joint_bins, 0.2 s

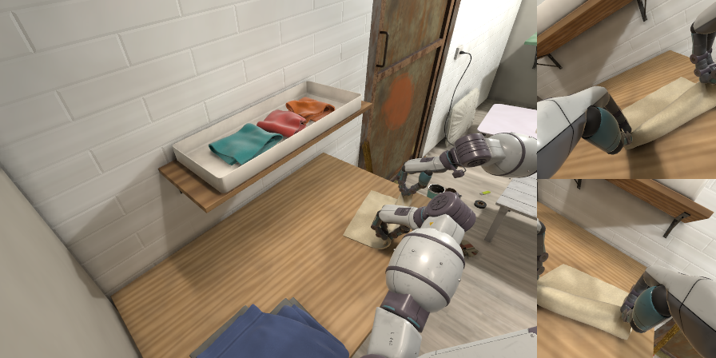R joints 80 38 -56 122 34 -77 53, 691 -17 86, 9 14 -99, 95 29 13, 0, tips 20 55 150, 28 65 154, 6 67 152. L joints 70 51 -52 138 20 -100 84, 605 179 69, 15 -5 -99, -93 -35 -12, 0, tips 20 -51 152, 26 -69 155, 6 -65 152. Torso joints 375. Base. Camera 216 791 844, 70 -36 -61, -53 -84 -11

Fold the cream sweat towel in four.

130 125 128 122 128 130 126 0 128 128 128 128 128 128 128 128 128 129 127 129 123 129 130 126 0 128 128 128 128 128 128 128 128 128 128 128 128 128
